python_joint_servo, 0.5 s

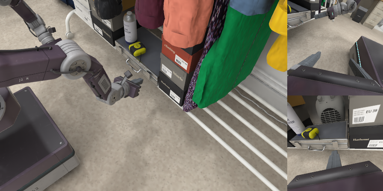R joints 1 101 67 158 46 5, 629 -128 247, 80 26 -54, 30 -95 0, 0. L joints 30 103 56 51 68 29, 401 166 251, 0 -83 -56, -99 -10 14, 110. Torso joints 250. Camera 187 -707 1112, 37 47 -80, 77 -64 -1
right.servo_j([0.022, 1.769, 1.161, 2.752, 0.805, 0.094])
right.gripper.move(0.000)
left.servo_j([0.519, 1.795, 0.982, 0.892, 1.185, 0.510])
left.gripper.move(0.110)
torso.move(0.250)

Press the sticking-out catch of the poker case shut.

right.servo_j([0.084, 1.681, 1.520, 2.758, 1.062, -0.026])
right.gripper.move(0.086)
left.servo_j([0.519, 1.794, 0.983, 0.892, 1.184, 0.510])
